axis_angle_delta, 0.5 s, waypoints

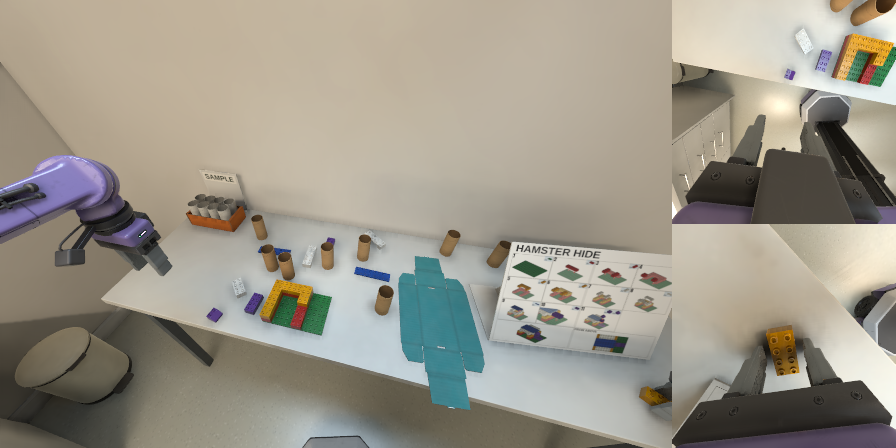R 233 -796 20, 0 0 -100, -60 80 0, 51. L 457 387 307, 0 0 -100, -26 -97 0, 51. Base. Camera 133 -3 716, 74 -2 -68, -3 -100 0

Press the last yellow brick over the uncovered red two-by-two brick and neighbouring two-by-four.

right position: 0.0 0.0 0.0; rotation: -0.13 0.09 -0.99 0.5; gripper: 2.0
left rotation: -0.54 0.01 -0.84 0.5
base: 0.0 0.0 0.0
